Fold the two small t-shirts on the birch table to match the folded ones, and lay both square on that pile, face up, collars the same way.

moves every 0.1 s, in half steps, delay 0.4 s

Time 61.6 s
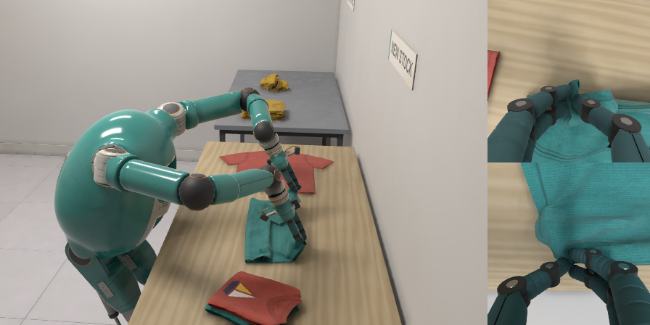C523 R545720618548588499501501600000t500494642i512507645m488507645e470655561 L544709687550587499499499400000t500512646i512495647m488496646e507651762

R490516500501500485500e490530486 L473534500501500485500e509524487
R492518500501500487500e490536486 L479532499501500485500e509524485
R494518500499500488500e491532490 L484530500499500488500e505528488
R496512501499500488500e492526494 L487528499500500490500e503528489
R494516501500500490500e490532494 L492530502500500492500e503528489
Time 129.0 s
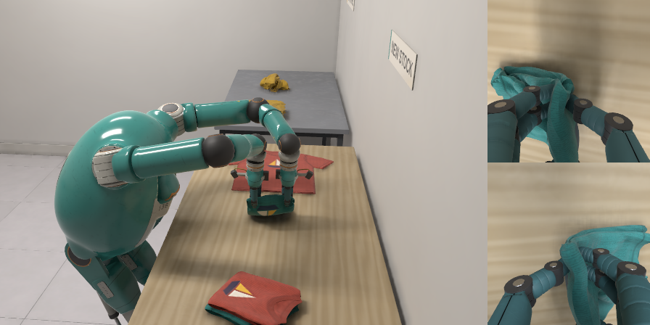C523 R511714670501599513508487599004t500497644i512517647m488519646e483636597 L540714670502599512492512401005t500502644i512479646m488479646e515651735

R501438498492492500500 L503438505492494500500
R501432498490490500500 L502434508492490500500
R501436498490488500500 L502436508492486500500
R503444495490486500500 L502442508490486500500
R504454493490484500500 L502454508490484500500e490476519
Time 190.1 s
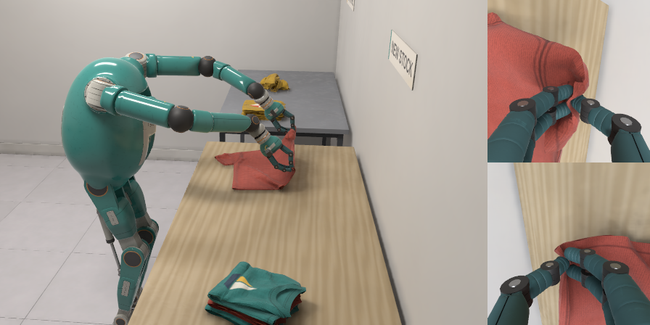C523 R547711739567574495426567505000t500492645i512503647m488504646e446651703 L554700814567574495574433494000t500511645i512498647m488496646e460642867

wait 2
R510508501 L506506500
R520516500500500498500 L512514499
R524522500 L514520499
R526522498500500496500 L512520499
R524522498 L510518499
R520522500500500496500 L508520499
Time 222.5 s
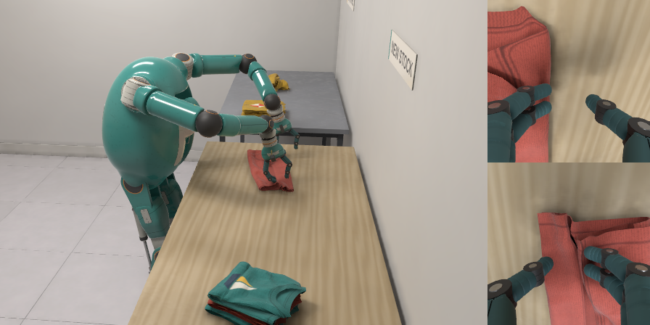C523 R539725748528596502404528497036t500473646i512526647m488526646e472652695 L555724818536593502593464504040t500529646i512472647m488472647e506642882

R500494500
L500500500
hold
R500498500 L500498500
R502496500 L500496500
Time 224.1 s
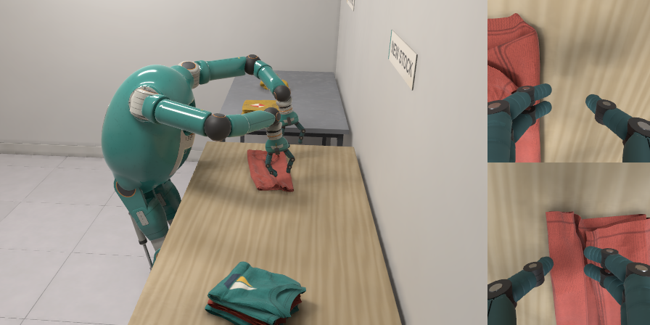C523 R540719748521598501402521496036t500473646i512526647m488526646e480655691 L558716818526597501597474504040t500529646i512472647m488472647e512644885

Re505512497 L500502500e504512501
Le502506500
hold
hold
R500508500500500502500
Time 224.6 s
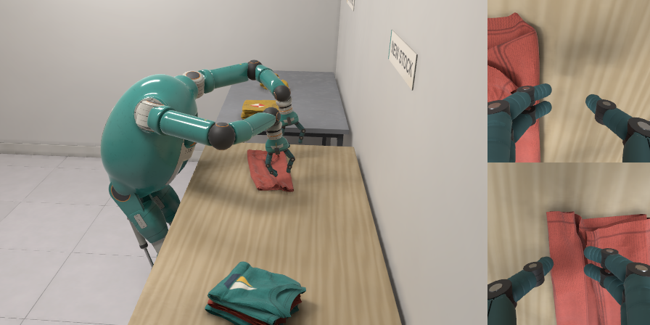C523 R540719748521598501402521496036t500473646i512526647m488526646e483662688 L559716818526597501596474504040t500529646i512472647m488472647e514651887

L500502500
Rm500501500
R496502501500506502500t500498499i500502500m500502500 L501500494500506502500
R493502498503516503500 L500498484503512503500
R491502496503524503500 L500496475503516503500
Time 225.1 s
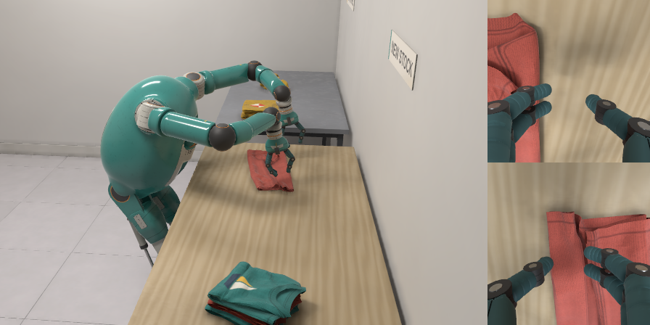C523 R540719748521598501402521496036t500473646i512526647m488526646e483662688 L559716818526597501596474504040t500529646i512472647m488472647e514651887

R488504495503526503500t500499500m500501500 L500496473503518503500
R489502497503526503500 L499496471503520503500
R489502497505528505500 L499496471503522503500
R489502497505530505500 L499496469503522503500
R488504495503530505500 L499496469503522503500
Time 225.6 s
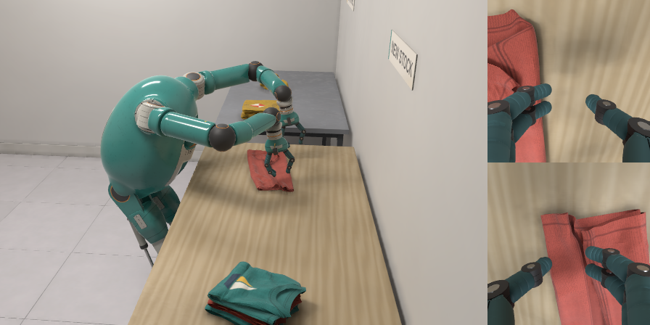C523 R539719747519598500402519509039t500471645i512528647m488527646e483663687 L559715815524597500597476495040t500529646i512472647m488472647e516651884

R486502495503530505500 L498496466503524503500
R486502495503530505500 L500496465503524503500
R486504495503530505500 L499498463503524503500
R486504495505532505500 L497498464503526503500
R486502495505532505500 L497498462503526503500
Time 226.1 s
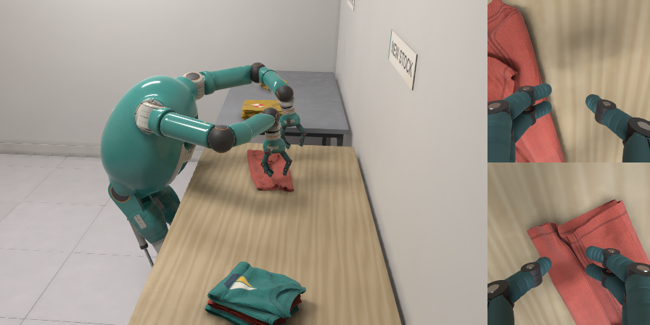C523 R536720746515599500407514533040t500471645i512528647m488528647e482664687 L558714807521598499595479476040t500529646i512472647m488472647e519652878

R488502495503532505500 L497498462503526505500
R488502495503532505500 L496498460503528505500
R486504495505532505500 L498500459503528503500
R486504495505532505500 L496500460503528503500
R486504495503532505500 L496500460503528505500
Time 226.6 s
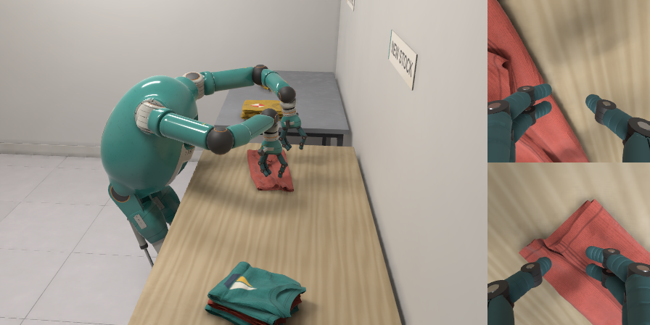C523 R532721745510600500422507562040t500471645i512528647m488528647e481665685 L557713796517599497586484452040t500529646i512472647m488472647e522652868

R486502495503532505500 L496500458503528505500
R486502495505532505500 L496502458503528503500
R488502495505532505500 L496502460503528503500
R488502495503530505500 L497504462503526503500
R486502495503528505500 L497504462503526503500
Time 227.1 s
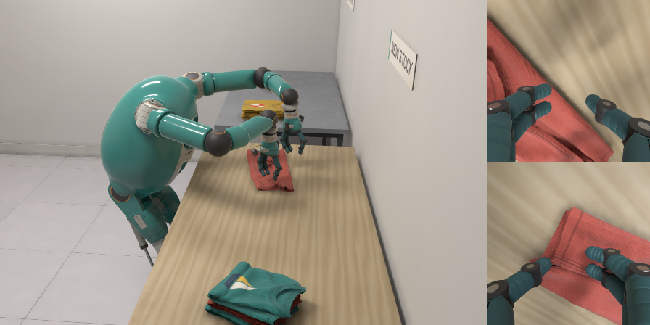C523 R528721744506600502442502581040t500471645i512528647m488528647e480666683 L556713786512599496572488432040t500529646i512472647m488472647e524653860

R486502495503528505500e491496488 L495506462505528505500
R488502495505528505500 L494506460505528505500
R490502494503528503500 L494506458503526503500
R489502497503526503500 L494506458503524503500
R489502497503524503500 L494508460503524503500
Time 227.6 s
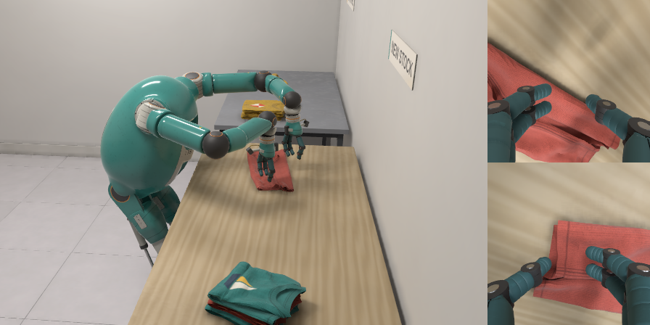C523 R525722742502600505468496595040t500471645i512528647m488528647e478667681 L555714775508600497553493415040t500529646i512472647m488472647e525654848

R493502496503518503500 L494508458503524503500
L492506457503524503500
L491508453502522501500
L490510451500518502500
L488514449500514502500
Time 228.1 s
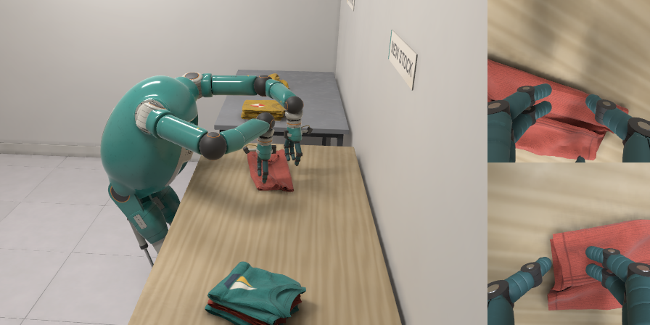C523 R522722741500600508493492599040t500471645i512528647m488528647e475667678 L553716764503600499531498405040t500529646i512472647m488472647e524656835

L487518448502512501500
L487520446502512501500
L487520446500512502500
L489514462500508500500
hold
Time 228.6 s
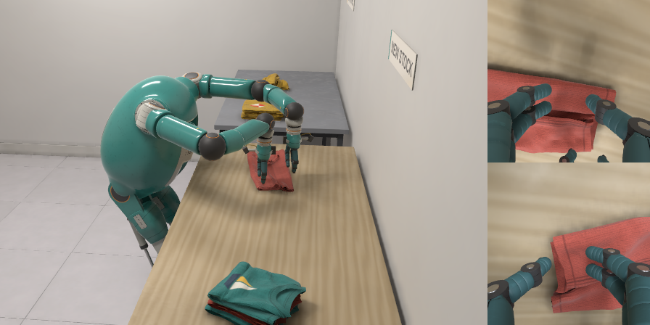C523 R521722741499600509496491600040t500471645i512528647m488528647e475667678 L550719750500600501511501401040t500529646i512472647m488472647e519659817

L501500498
hold
hold
hold
hold
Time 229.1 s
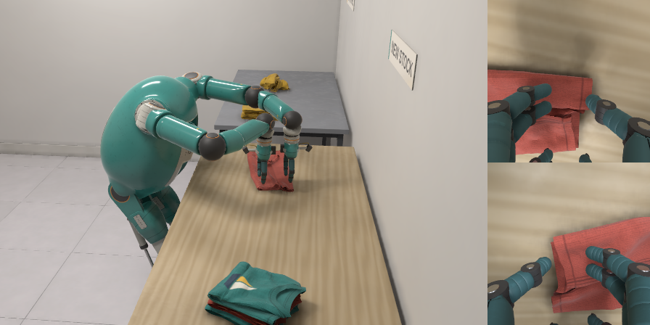C523 R521722741499600509496491600040t500471645i512528647m488528647e475667678 L547722741499600502504502400040t500529646i512472647m488472647e515660807

R498506500 L500506498
R498512500 L499512496
R498516499 L499518494
R498518499 L499520494
R497522497 L499522494
R498522499 L499522494
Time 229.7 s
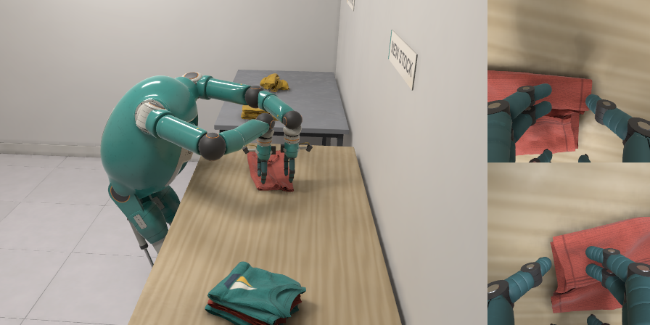C523 R521723741499600509496491600040t500471645i512528647m488528647e475668678 L547723740500600502504502400040t500529646i512472647m488472647e514661806

R498518499 L499520494
R498512499 L499514494
L499508496
R500502500
hold
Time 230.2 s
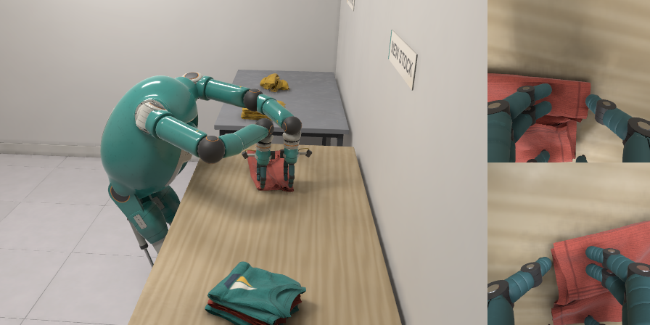C523 R520728740499600509496491600040t500471645i512528647m488528647e474670677 L547728739500600502504502400040t500529646i512472647m488472647e513664804

hold
hold
R500504500 L500502500
R500506500 L500504500
R500506500 L500506500
R500506500 L500506500
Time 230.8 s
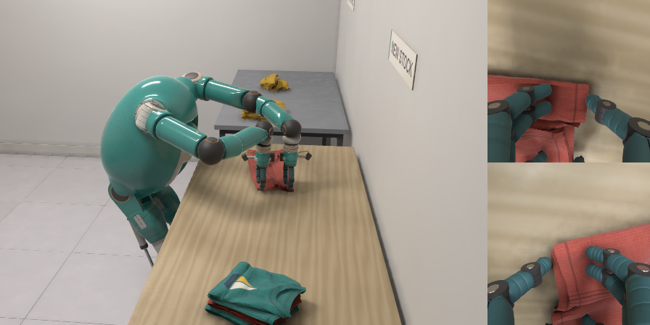C523 R520730740499600509496491600040t500471645i512528647m488528647e474671677 L547730738500600502504502400040t500529646i512472647m488472647e512665803

R500508500 L500508500
R500508500 L500508500
R500506502 L500506500
R500506502 L500506502
R500508500 L500506502
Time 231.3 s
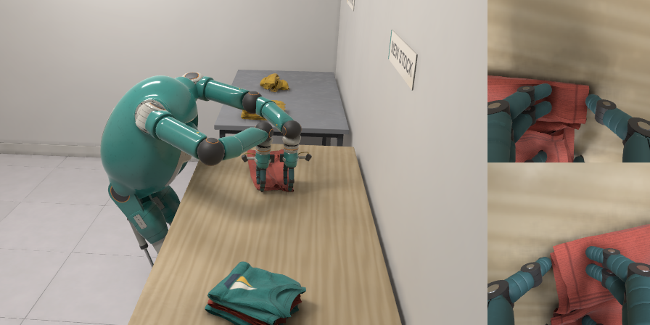C523 R520731740499600509496491600040t500471645i512528647m488528647e474672677 L547732738500600502504502400040t500529646i512472647m488472647e512665803

hold
R500506500502500500500 L502506500
hold
Rt500500501i500501500 L500506500
Lt500501500
hold
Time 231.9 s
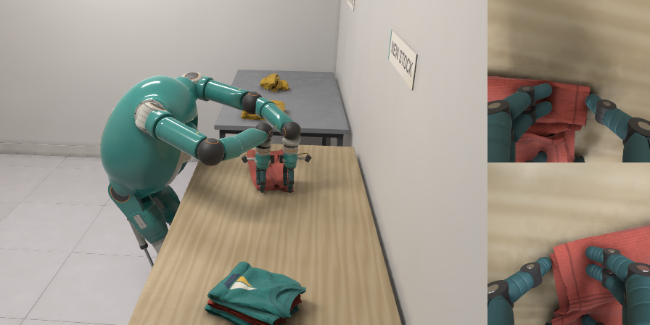C523 R520732740500600508496492600040t500471645i512528647m488528646e474672677 L546733738500600502504502400039t500529646i512472647m488472646e512666803

Li500499500m500499501
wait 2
Rt500505500i500495500m500495500 Lt500495500i500504500m500505500
hold
Rt500505500i500495500 Lt500495500i500504500m500505500
R499506502t500505500i500495500m500495500 Lt500495500i500504500m500505500
Rt500505500i500495500m500495500 Lt500495500i500504500m500505500
Rt500505500i500495500m500495500 Lt500495500i500504500m500505500
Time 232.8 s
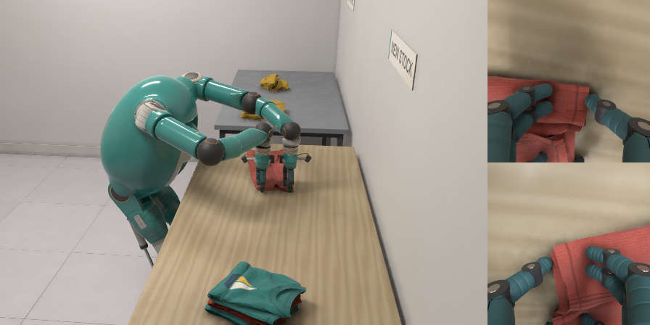C523 R520732740500600508496492600035t500473646i512525647m488525647e474672677 L546733738500600502504502400034t500526645i512475646m488474647e512666803

Rt500505500i500495500m500495500 Lt500495500i500504500m500505500
R500506500t500505500i500495500m500495500 Lt500495500i500504500m500505500
Rt500505500i500494500m500495500 Lt500495500i500504500m500505500
Rt500505500i500494500m500495500 L501508498t500495500i500504500m500505500
Rt500506500i500494500m500494500 Lt500495500i500505500m500505500
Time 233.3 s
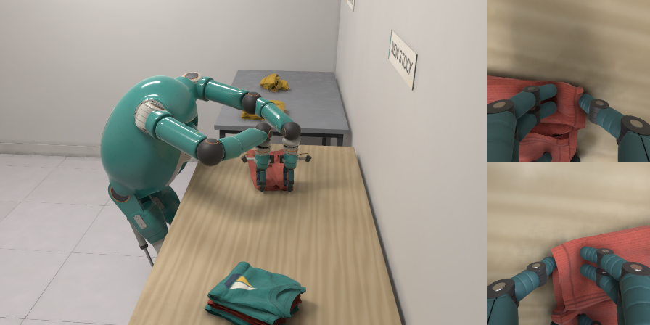C523 R520732741500600509496491600024t500478646i512520647m488520647e474672677 L547733739500600503504503400023t500519645i512479646m488479647e512666803

R500508498t500506500i500494500m500494500 L500506498t500495500m500502500
Rt500506500i500493500m500494500 Lt500494500i500505500m500499500
Rt500506499i500493499m500494499 Lt500494500i500505500m500499500
R501508494t500506499i500498499m500493499 Lt500494499i500506500
Rt500506499 Lt500493499i500501499
